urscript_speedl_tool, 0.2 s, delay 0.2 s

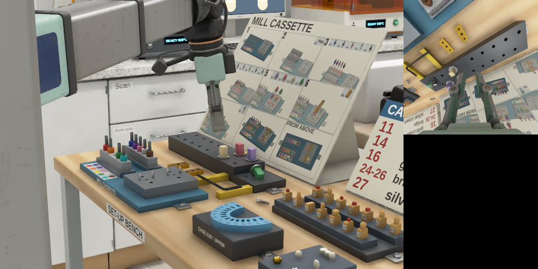R 29 300 1243, 14 99 8, -3 -8 100, 23. Camera 390, 0 25 97, 100 1 0

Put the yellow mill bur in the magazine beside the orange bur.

speedl(in_tool([-0.031, 0.007, 0.087, -0.03, -0.11, -0.70]), a=5)
rq_move(194)
